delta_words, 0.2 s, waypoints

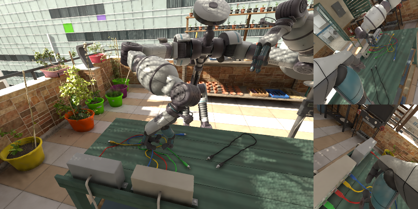R -9 437 435, 7 100 -3, -99 8 9, 10, tips 24 37 133, 26 79 135, 9 55 93. L 489 176 691, 1 100 1, 77 -1 64, 119, tips 22 14 152, 30 -130 154, 6 -130 154. Base. Camera 568, -2 47 88, 100 4 0

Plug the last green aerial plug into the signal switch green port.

R right 52 down 2 away 22 tipaway 1 ccw 15 tipleft 2 close 1t500500500i500501500m500500500 L near 1 B500500500
